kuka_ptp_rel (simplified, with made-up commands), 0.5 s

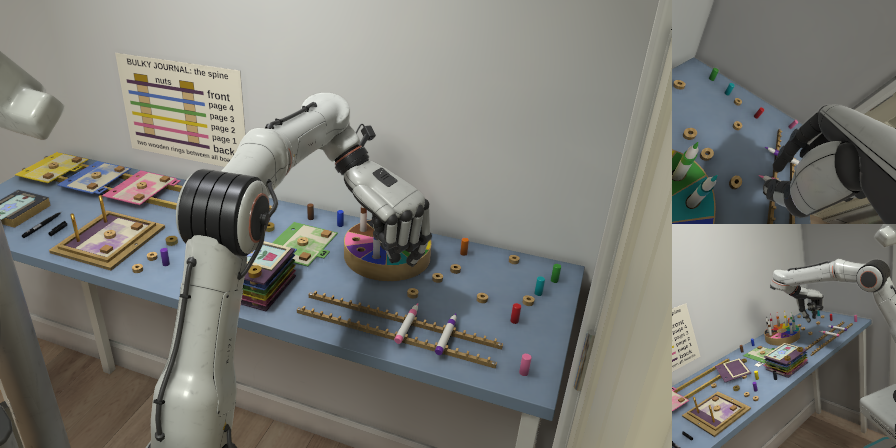R joints -31 23 78 -82 119 68, 607 144 110, -1 -14 -99, 23 -96 13, 1, tips 29 48 177, 29 83 177, 8 57 90, -14 54 84, -31 53 78. Torso joints 287. Base. Camera -168 -559 811, 56 65 -52, 75 -66 0

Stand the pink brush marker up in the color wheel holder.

PTP_REL {A1 4.60, A2 6.58, A3 -6.81, A4 -3.43, A5 9.08, A6 -26.03}
